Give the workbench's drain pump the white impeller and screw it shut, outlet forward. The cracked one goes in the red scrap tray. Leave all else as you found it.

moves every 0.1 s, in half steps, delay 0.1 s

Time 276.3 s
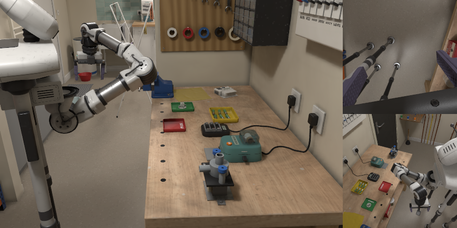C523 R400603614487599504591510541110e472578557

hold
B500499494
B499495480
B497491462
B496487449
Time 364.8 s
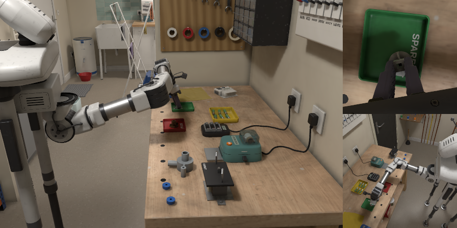C523 R507644626533593514541499409015e484593528

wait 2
R499474497
R501448494
R503424479
R507418457500502500500
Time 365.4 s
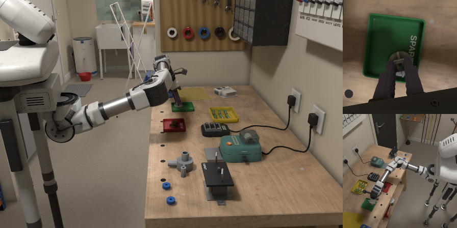C523 R508637625533593514541499409015e484590527

R513426428
R516442407499504502500e497480419
R519460395499504502500
R519474390499506502500
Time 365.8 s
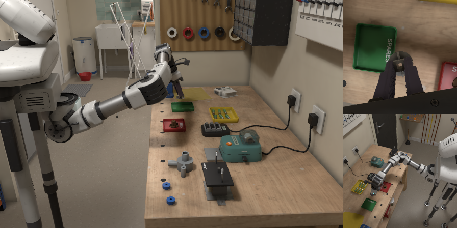C523 R510622609533594513539499408015e482584515

R520482389500506500500
R520486386500506500500
R520486386499508502500
R520486386499510502500
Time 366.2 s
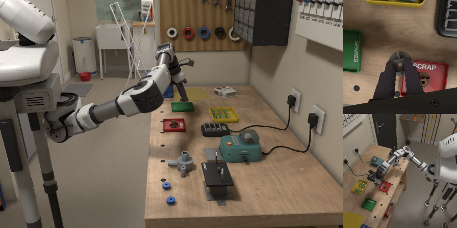C523 R514618585533593512535500406015e479583494

R521486387499510502500
R521486387500508500500e467514415
R520486386500508500500e464516420
R520486386498510499500e461514425
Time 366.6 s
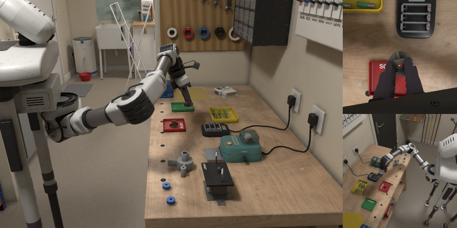C523 R518615561534594510529500404015e472584475

R521484387497510501500e456510429
R521484387499510502500
R521486387500510500500
R520486386500508500500
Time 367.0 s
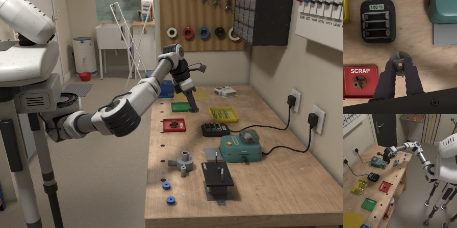C523 R522612537534594508522500402015e463587459

R520484386500508500500
R521484387500510500500
R521486387498510499500
R520486386498510499500
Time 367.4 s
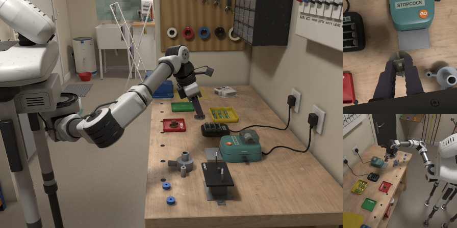C523 R526609513534594506515501401015e453590448

R520484386500508500500
R521484387500508500500e467512473
R520486389500508500500e474514477
R519486388498508499500
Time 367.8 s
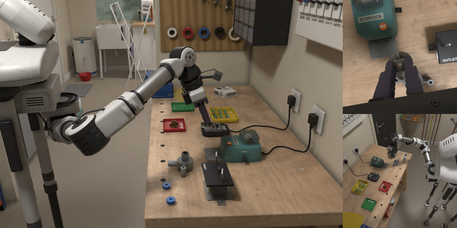C523 R530606489535594504510501400015e444592441

R520492386498506499500
R520502389500506500500
R519522399
R515542413
